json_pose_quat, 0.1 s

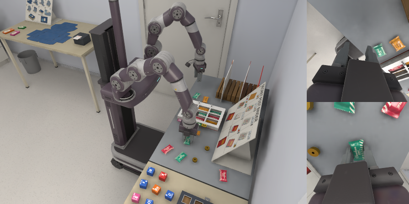R 474 -221 12, 1 0 -100, -100 -10 -1, 32. L 359 267 79, 0 -1 -100, 63 -78 0, 46. Base. Camera 714 -1008 1016, -37 65 -66, 89 46 -5
{"right": {"position": [0.474, -0.221, 0.012], "rotation": [0.003, -0.741, 0.672, -0.002], "gripper": 0.032}, "left": {"position": [0.359, 0.267, 0.079], "rotation": [0.002, 0.943, 0.333, -0.002], "gripper": 0.046}, "base": [0.000, 0.000, 0.000]}

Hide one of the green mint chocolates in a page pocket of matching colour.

{"right": {"position": [0.474, -0.217, 0.036], "rotation": [0.003, -0.750, 0.662, -0.002], "gripper": 0.029}}
